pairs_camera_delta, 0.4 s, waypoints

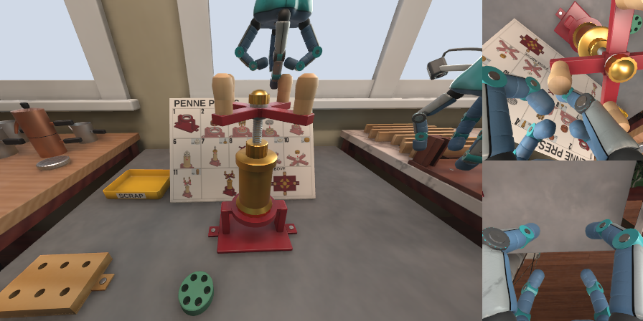R 316 -13 230, 1 89 46, 72 32 -62, 67, tips 0 -40 123, 40 0 123, 0 40 123, -41 0 123. L 56 -134 271, 0 88 47, -6 47 -88, 6, tips 0 0 123, 20 0 91, 0 -19 91, -19 0 91. Base. Head 0 28. Camera 308, 0 -88 -47

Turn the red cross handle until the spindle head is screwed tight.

R: position x=+0 y=+0 z=+0 grip=+1 thumb thumb_x=+0 thumb_y=+0 thumb_z=+0 index index_x=+0 index_y=+0 index_z=+0 middle middle_x=+0 middle_y=+0 middle_z=+0 ring ring_x=+0 ring_y=+0 ring_z=+0 | L: position x=+33 y=+27 z=-50 rotation rx=+0.4 ry=+5.4 rz=+2.5 grip=-1 thumb thumb_x=+0 thumb_y=+0 thumb_z=+0 index index_x=-1 index_y=+0 index_z=+1 middle middle_x=+0 middle_y=+0 middle_z=+0 ring ring_x=+0 ring_y=+0 ring_z=+0
